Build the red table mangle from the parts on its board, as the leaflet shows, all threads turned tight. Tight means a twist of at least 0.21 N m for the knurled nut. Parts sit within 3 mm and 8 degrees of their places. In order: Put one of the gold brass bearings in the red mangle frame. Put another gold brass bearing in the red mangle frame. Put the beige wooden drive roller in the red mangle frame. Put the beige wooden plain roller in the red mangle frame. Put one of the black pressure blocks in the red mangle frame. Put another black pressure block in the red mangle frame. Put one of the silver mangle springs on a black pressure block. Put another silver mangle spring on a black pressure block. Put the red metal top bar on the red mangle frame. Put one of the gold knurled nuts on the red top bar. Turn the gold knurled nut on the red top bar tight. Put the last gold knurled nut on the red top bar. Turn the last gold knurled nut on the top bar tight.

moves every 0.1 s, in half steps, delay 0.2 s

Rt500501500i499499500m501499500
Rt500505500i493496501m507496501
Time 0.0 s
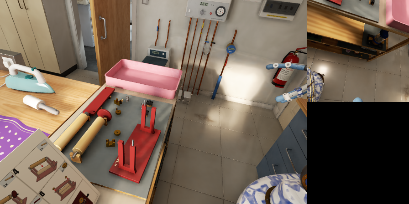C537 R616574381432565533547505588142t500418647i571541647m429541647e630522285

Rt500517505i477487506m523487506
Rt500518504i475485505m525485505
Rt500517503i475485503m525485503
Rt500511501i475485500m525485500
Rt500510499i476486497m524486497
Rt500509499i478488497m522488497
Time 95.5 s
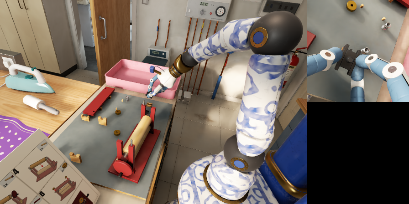C537 R507614423443581517528500596012t500469646i506502647m495502647e570524346

R494444417499502498500
R496456427497502499500
R497474441497502499500
R497488465
R496496484500500500500
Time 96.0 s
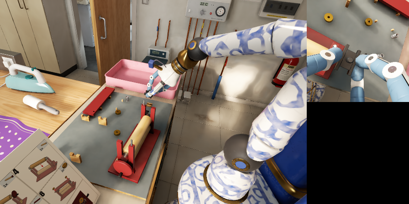C537 R506599401444581519532500595012t500469646i506502647m495502647e592524331

R499500496
hold
hold
hold
R503520501498502501500
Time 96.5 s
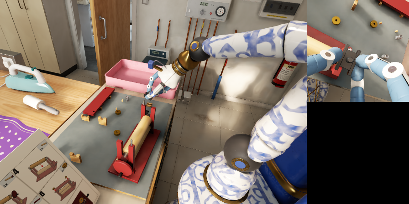C537 R505597396444581519532500595012t500469646i506502647m495502647e595525328

R504540500496502501500
R503550501498502501500
R501552502
R500562500
R500568500
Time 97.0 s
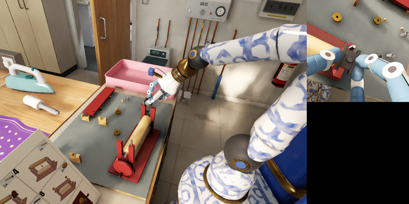C537 R506606396444581519534502594012t500469646i506502647m495502647e594524330

R500556500
R500538500
R502518499
hold
R500500500
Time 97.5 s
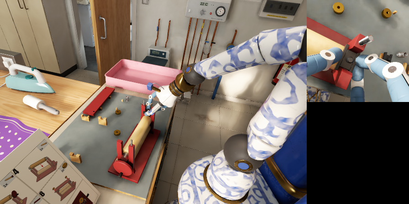C537 R506620396444581519534501594012t500469646i506502647m495502647e588523336

hold
Rt500492500i499501498m500501499
Rt500491500i503503500m497503500
Rt500491500m497503500
Rt500493500i503503500m497503500
Rt500497500
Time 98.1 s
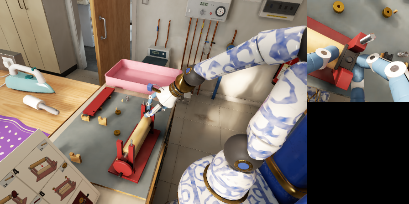C537 R506620396444581519534501594020t500462646i508504646m493504647e588523336

Rt500500501m498501500
hold
hold
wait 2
R507478497
R515458499
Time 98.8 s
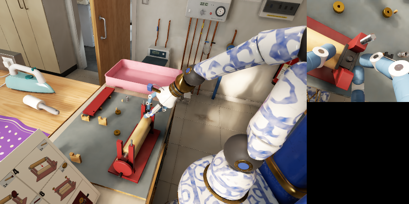C537 R506620396444581519534501594027t500459647i510506646m490506647e588523336

R522450507
R519454523499498496500
R512470549497496493500
R502490574496494491500
R498512591498494488500
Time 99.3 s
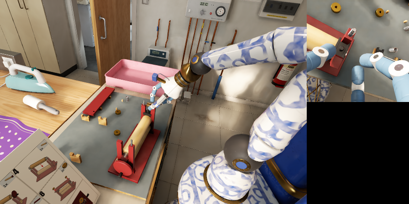C537 R510609399445582518533501594027t500459647i510506646m490506647e593524331

R498530592497494486500
R498552580497494486500
R497570565500494487500
R494576547500494489500
R492574531500496494500
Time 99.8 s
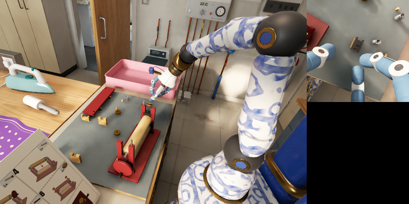C537 R510618422455588511527501596027t500459647i510506646m490506647e570524346

R489558517
R492536507502500499500
R496516501
hold
hold
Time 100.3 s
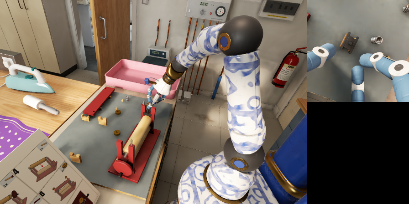C537 R508633428458590510524500597027t500459647i510506646m490506647e554529357

hold
R494518500501500504500
R487538500501500508500
R484548504
R484548504501500504500
R485540501
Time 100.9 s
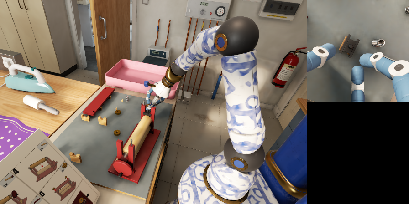C537 R507637428456589511524500597027t500459647i510506646m490506647e553530360

R489530500
R494516500
hold
hold
hold
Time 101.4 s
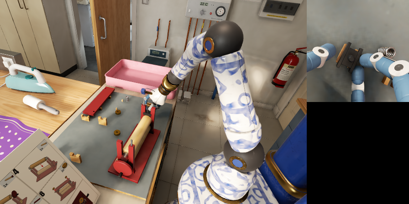C537 R503647428454588511524500597027t500459647i510506646m490506647e548534365

Rt500505500i496498500m504498500
hold
Rt500506500i496498500m504497500
Rt500506500i496497500m504497500
Rt500506500
Rt500506499
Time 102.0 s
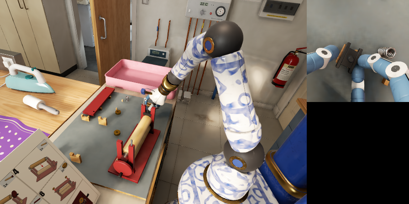C537 R503647428454588511524500597019t500464647i507504647m493504647e548534365

R499500498t500503499i495498497m505497497
Rt500508497i489494493m511494493
Rt500512495i483490488m517490488
Rt500514495i482490487m519489487e490502497
R500498500e484504491
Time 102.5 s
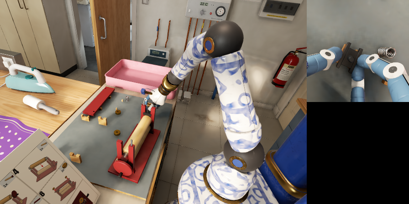C537 R503647428454588511524500597014t500469647i506503647m494504648e548534365

R500478500e496496482
R501454497
R509432484
R519422470
R527418453500502500500
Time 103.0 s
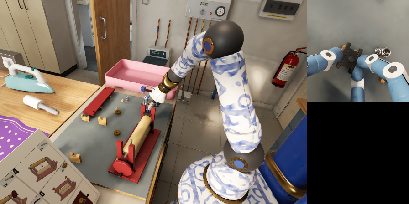C537 R503642428454588511524500597012t500470646i505503647m495503647e548533361

R534420442
R538420437498502501500
R536420435
R530424431499502498500
R523428425499504498500
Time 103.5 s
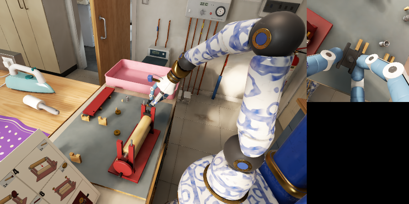C537 R511620415454588512526500597012t500470646i505503647m495503647e571523345

R512434417
R496444410499502498500
R479456405499502498500
R468466403497502499500
R459478402497502499500
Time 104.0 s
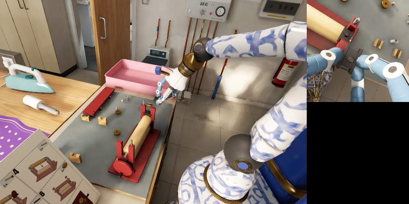C537 R515602394454588514528500596012t500470646i505503647m495503647e600526330

R451488403498502501500
R445496403498502501500e498500494
R442500407498502501500
R438502410498502501500
R440504414
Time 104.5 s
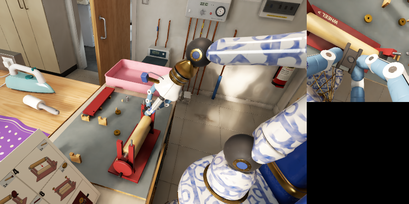C537 R504596368455588515531500595012t500470646i505503647m495503647e604528323

R450504429498500501500
R464504449
R481502471498500501500
hold
R499500498
